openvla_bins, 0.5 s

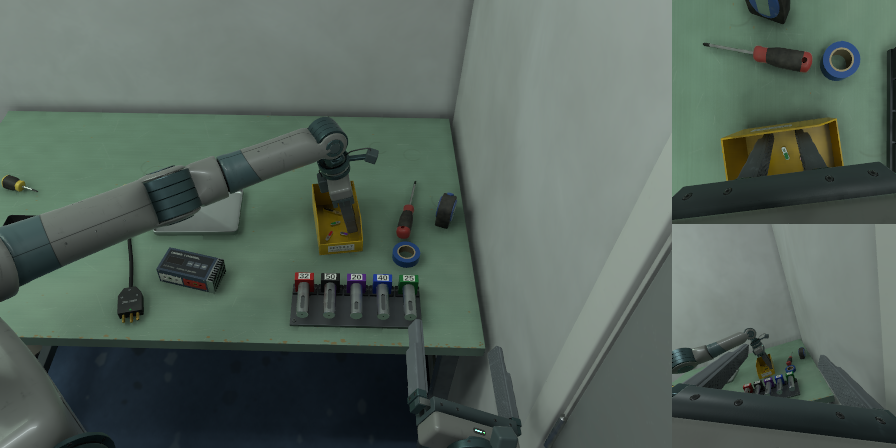R 179 178 913, 4 -68 73, 90 33 27, 128. L 34 -9 1462, 20 65 73, 12 73 -68, 38. Camera 1081, 0 -68 -73

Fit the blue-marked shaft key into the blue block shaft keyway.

128 128 128 128 128 128 255 125 107 104 128 128 128 55
